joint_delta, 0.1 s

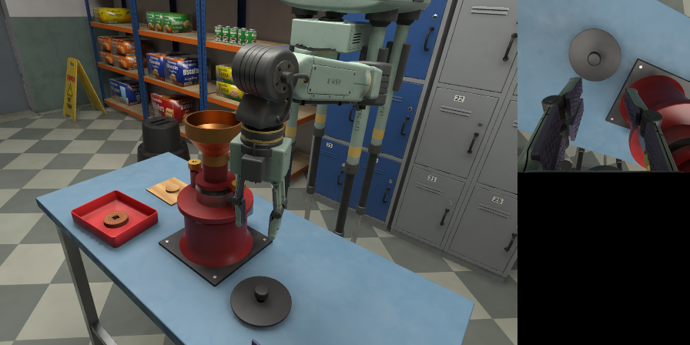R joints -54 101 85 60 83 100 152, 816 256 179, -1 0 -100, 37 -93 0, 48. Torso joints 607. Camera 1177 531 512, -70 -54 -47, -63 78 5

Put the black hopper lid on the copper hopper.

R494459525503523458465500
